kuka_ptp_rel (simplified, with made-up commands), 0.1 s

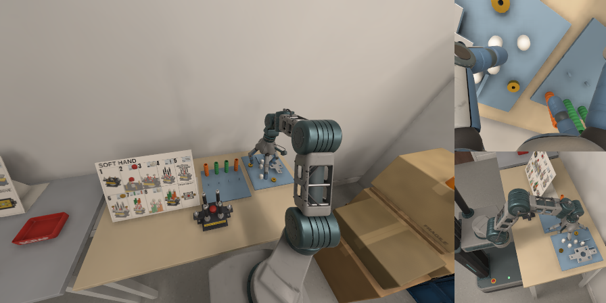R joints 50 -42 27 92 -11 62 -77, 578 -143 133, -1 9 -100, 19 98 9, 79, tips 0 -49 157, 124 0 139, 0 49 157, -124 0 139. Torso joints 588. Base. Camera 22 149 748, 74 -13 -67, -17 -99 0

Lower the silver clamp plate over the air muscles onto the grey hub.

PTP_REL {A1 -0.31, A2 2.91, A3 3.63, A4 -4.56, A5 -1.03, A6 1.28, A7 -3.36}
GRIP(80.2)
